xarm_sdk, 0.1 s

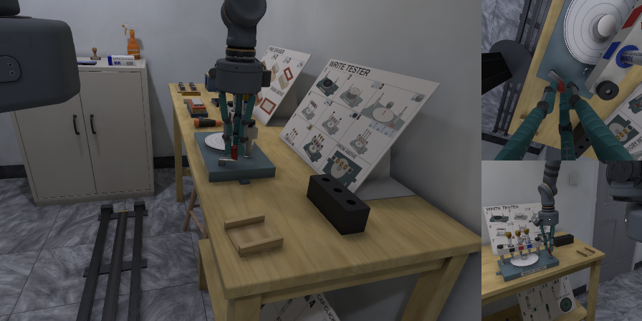R 505 -47 80, 0 0 -100, 87 49 0, 19. Base. Camera -30 -422 348, 76 50 -42, 58 -82 6
arm.set_servo_cartesian([505.5, -46.9, 80.1, -180.0, -0.3, 119.1])
arm.set_gripper_position(129)
base.move(0.0, 0.0, 0.0)

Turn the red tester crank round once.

arm.set_servo_cartesian([490.4, -52.0, 80.7, -179.8, -0.3, 119.2])
arm.set_gripper_position(110)
